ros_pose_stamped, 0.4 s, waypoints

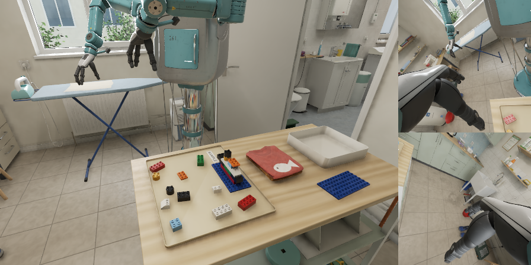R 322 -467 321, 0 0 -100, 100 0 0, 96, tips 15 -12 123, 21 106 124, 4 106 125. L 495 52 462, 0 0 -100, 28 96 0, 96, tips 15 12 123, 21 -106 124, 4 -106 125. Base. Camera 1133 554 604, -80 -36 -47, -40 92 -1
right_pose: {position: {x: 0.3217, y: -0.4671, z: 0.3207}, orientation: {x: -0.707, y: -0.707, z: 0.000, w: 0.000}}
right_gripper: {position: 0.0960}
right_thumb: {thumb_x: 0.0150, thumb_y: -0.0120, thumb_z: 0.1231}
right_index: {index_x: 0.0212, index_y: 0.1056, index_z: 0.1243}
right_middle: {middle_x: 0.0040, middle_y: 0.1063, middle_z: 0.1253}
left_pose: {position: {x: 0.4954, y: 0.0517, z: 0.4615}, orientation: {x: -0.139, y: -0.990, z: 0.002, w: 0.002}}
left_gripper: {position: 0.0960}
left_thumb: {thumb_x: 0.0152, thumb_y: 0.0120, thumb_z: 0.1231}
left_index: {index_x: 0.0212, index_y: -0.1057, index_z: 0.1242}
left_middle: {middle_x: 0.0041, middle_y: -0.1062, middle_z: 0.1253}
base: {forward: 0.0000, left: 0.0000, turn_left: 0.000}

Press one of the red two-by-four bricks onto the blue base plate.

right_pose: {position: {x: 0.3216, y: -0.4671, z: 0.3207}, orientation: {x: -0.707, y: -0.707, z: 0.000, w: 0.000}}
left_pose: {position: {x: 0.5109, y: 0.0631, z: 0.4771}, orientation: {x: -0.187, y: -0.982, z: 0.000, w: -0.002}}
base: {forward: -0.0002, left: 0.0002, turn_left: 0.000}
